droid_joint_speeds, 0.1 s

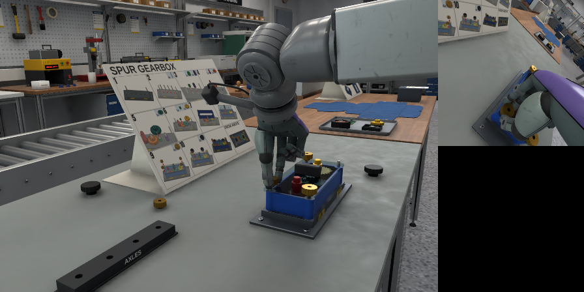R joints -13 84 131 -36 -74 79, 714 54 927, 1 2 -100, 52 -86 -1, 16, tips 15 31 122, 24 62 123, 5 62 123, -8 29 64, -17 31 56. Torso joints 692. Base. Camera 304 483 1137, 77 -59 -25, -62 -79 -2

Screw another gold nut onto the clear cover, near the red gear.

[-0.03, 0.03, 0.213, 0.11, -1.19, 1.61, 0.98, 0.000, 0.000, 0.000, 0.000, 0.000, 0.000, 0.000, 0.000, 0.000, 0.000, 0.000, 0.000, 0.000, 0.000, 0.000, 0.000, 0.000, 0.000, 0.00]
